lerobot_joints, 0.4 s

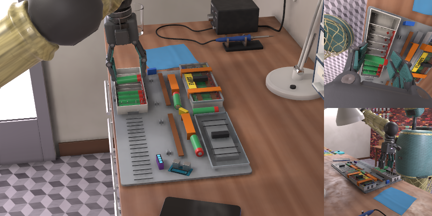R joints 123 4 74 99 -63 -74 -3, 594 242 75, 9 0 -100, 100 2 9, 64. Torso joints 493. Camera 619 -1033 713, 4 86 -51, 100 -6 -2
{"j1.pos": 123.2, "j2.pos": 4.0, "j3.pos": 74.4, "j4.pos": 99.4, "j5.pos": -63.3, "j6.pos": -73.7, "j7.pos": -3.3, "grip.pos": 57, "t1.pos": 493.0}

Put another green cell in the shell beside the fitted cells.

{"j1.pos": 122.7, "j2.pos": 3.5, "j3.pos": 74.5, "j4.pos": 99.4, "j5.pos": -64.1, "j6.pos": -73.2, "j7.pos": -5.6, "grip.pos": 50, "t1.pos": 493.0}
